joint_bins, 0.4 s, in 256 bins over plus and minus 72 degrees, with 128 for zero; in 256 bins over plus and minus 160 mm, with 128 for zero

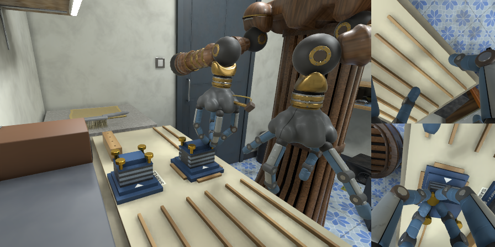R joints 7 73 -83 98 70 -102 116, 579 144 126, 6 -6 -100, 88 -46 8, 19, tips 0 -19 178, 19 0 178, 0 20 178, -20 0 179. L joints 77 95 -105 123 86 -74 50, 531 409 115, 0 0 -100, -100 -6 0, 88, tips 0 54 179, 146 0 158, 0 -54 179, -146 0 157. Torso joints 367. Camera 951 688 391, -42 -85 -31, -90 44 2

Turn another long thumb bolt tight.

127 120 136 128 120 120 200 6 128 128 128 128 128 128 128 128 128 128 128 128 128 128 128 128 128 128 128 115 128 128 128 128 128 128 128 128 128 128 128 128 128
